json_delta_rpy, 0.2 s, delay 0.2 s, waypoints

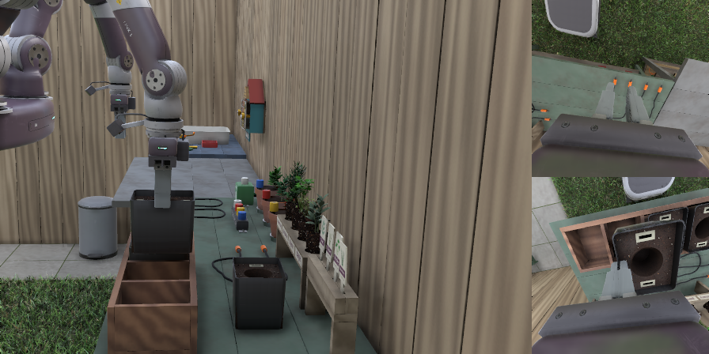R 423 -323 237, -1 4 -100, 1 100 4, 3. L 272 451 263, 0 0 -100, 0 100 0, 24. Base. Camera 454 -1405 495, 15 97 -19, 99 -14 4

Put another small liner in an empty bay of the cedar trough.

{"right": {"position": {"x": -5.7, "y": -22.3, "z": -14.4}, "rotation": {"roll": 0.0, "pitch": 0.1, "yaw": 0.0}, "grip": 0.04}, "left": {"position": {"x": 0.3, "y": 0.4, "z": -0.3}}, "base": {"forward": -0.1, "left": -0.3, "turn_left": 0.0}}
